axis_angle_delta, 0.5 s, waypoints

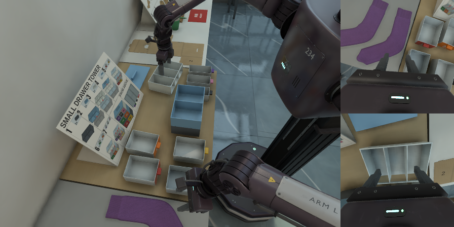R 530 -392 101, 0 0 -100, -40 -92 0, 94. L 510 298 150, 50 0 -86, 0 -100 0, 47. Base. Camera 530 468 812, -1 -61 -79, -100 6 -4

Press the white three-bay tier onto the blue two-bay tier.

right position: -0.2 0.0 -4.6; rotation: -0.21 -0.12 -0.97 0.5; gripper: 5.4
left position: 0.0 0.0 0.0
base: 0.0 0.0 0.0
